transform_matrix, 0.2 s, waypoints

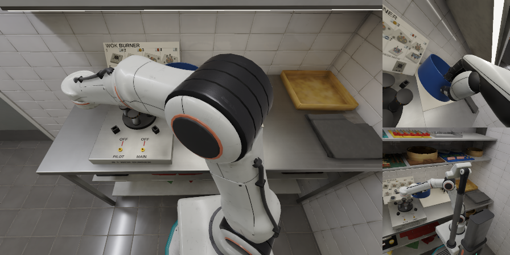R 561 233 250, 25 -42 -87, 68 -57 47, 0, tips 22 56 176, 31 78 178, 6 78 178, -17 86 173, -39 75 155. Base. Camera 16 151 711, 60 -6 -80, -10 -100 0
matrix: 0.694 0.675 0.249 0.561 0.706 -0.572 -0.417 0.233 -0.140 0.465 -0.874 0.250; gripper: 0.000; thumb: 0.022 0.056 0.176; index: 0.031 0.078 0.178; middle: 0.006 0.078 0.178; ring: -0.017 0.086 0.173; little: -0.039 0.075 0.155
base: 0.000 0.000 0.000

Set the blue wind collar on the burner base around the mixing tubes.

matrix: 0.690 0.673 0.265 0.550 0.709 -0.557 -0.432 0.297 -0.143 0.486 -0.862 0.258; thumb: 0.026 0.088 0.162; index: 0.029 0.059 0.170; middle: 0.007 0.068 0.173; ring: -0.018 0.081 0.171
